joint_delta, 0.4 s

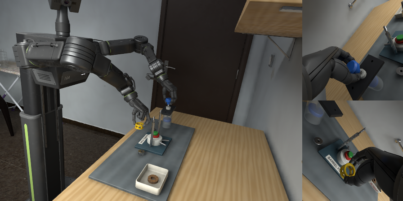R joints 101 18 -119 111 51 -71 96, 496 -20 102, 1 -14 -99, 99 13 -1, 32, tips 12 16 104, 20 62 105, 5 61 105, -8 35 48, -18 34 44. L joints 110 52 -123 110 57 -37 58, 571 185 163, 12 -4 -99, -93 34 -13, 19, tips 13 -22 104, 20 -55 105, 6 -51 105, -8 -36 47, -18 -35 42. Torso joints 758. Base. Camera 803 -817 503, -30 90 -32, 93 34 10

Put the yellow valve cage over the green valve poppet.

R470455519321542568385485t501513498i499495499m500494498r499501499l500500500 L501501500501500500500485t502489498i499509497m500502499r500501500l500500500 B500500500
